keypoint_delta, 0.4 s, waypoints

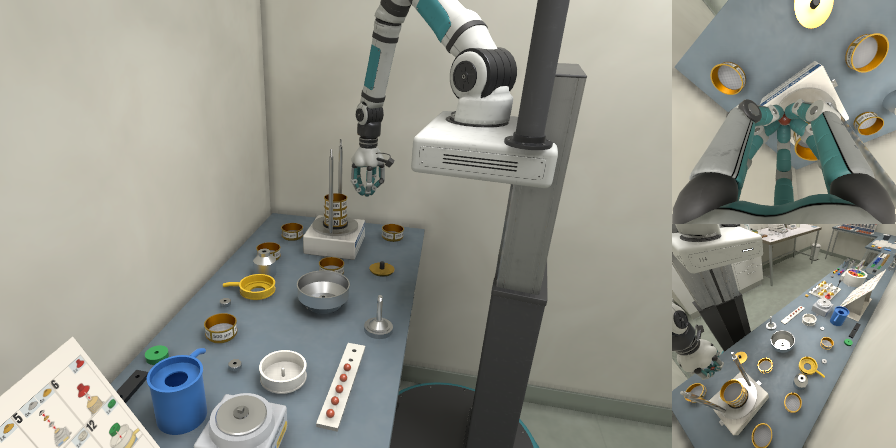R 107 531 1466, 0 100 -1, -97 0 23, 13, tips 0 -15 146, 15 -5 147, 9 12 147, -8 11 147, -13 -4 147. Base. Camera 749, 0 41 91, 100 -1 0

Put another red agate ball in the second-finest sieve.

R425503522488499505513499499t500504499i493502496m496494497r505494496l507503496 B500500500
